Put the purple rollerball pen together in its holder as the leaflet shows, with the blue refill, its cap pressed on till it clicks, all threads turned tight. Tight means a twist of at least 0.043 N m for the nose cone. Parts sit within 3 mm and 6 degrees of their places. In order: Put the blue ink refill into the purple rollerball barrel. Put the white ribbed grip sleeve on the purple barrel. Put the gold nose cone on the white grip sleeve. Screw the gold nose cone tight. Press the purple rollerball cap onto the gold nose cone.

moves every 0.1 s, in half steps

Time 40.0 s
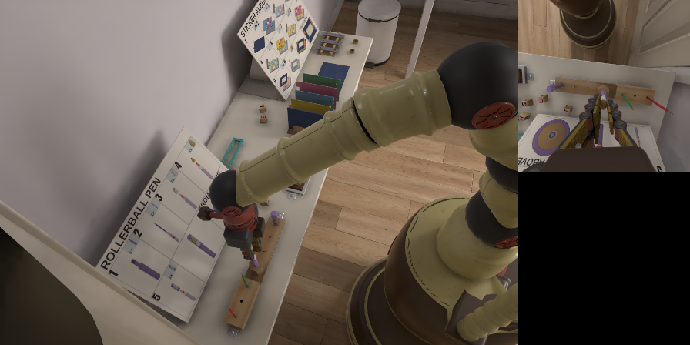C556 R468716341500600500479500402011e559592343

R503496500500544500500
R501496501500590500497
R501496501499610501497
R501498501499612501497
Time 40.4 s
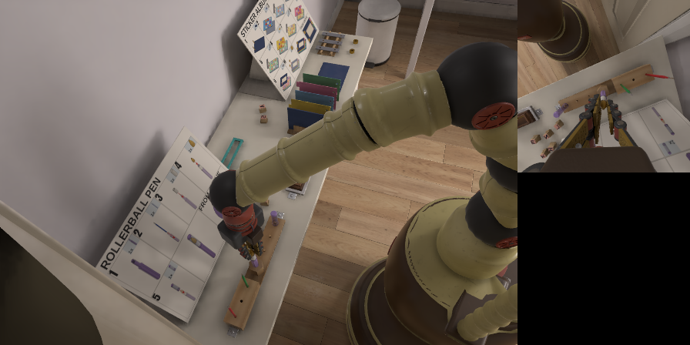C556 R468716341500600500426500433011e559592343

R501498501499612501497
R501496501500610500500
R501496501500610500500
R501496501499610501500
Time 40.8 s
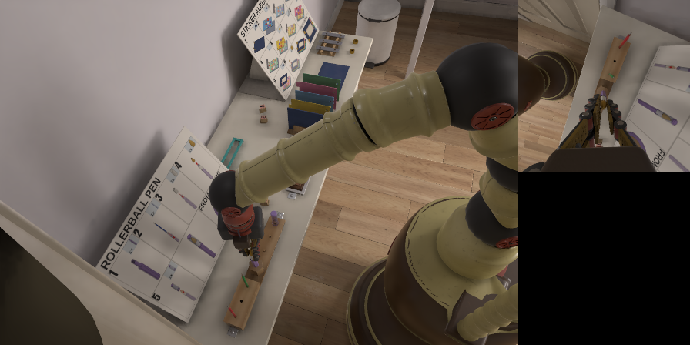C556 R468716341500600501400500509011e559592343

R501496501499612501500
R503496500499612501500
R503496500499610501500
R504496502499610501500
